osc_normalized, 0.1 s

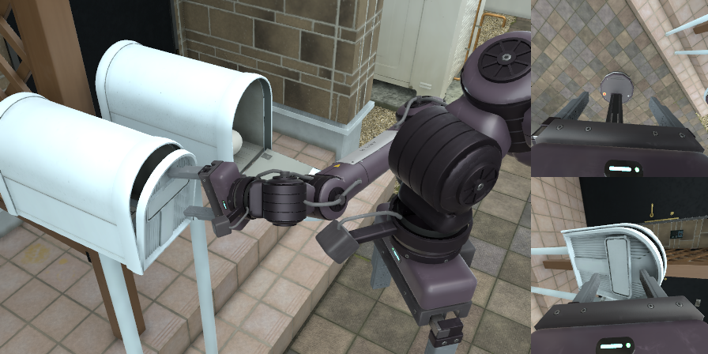R 638 -449 1211, 72 -63 -30, 23 -20 95, 72. L 445 -4 1370, 0 0 -100, 0 -100 0, 110. Camera 656 298 1835, -17 -76 -63, -98 22 0

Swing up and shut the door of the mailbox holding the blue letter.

[0.033, -0.031, 0.007, -0.001, 0.003, -0.012, -0.31, 0.000, 0.000, 0.000, 0.000, 0.000, 0.000, -1.00]
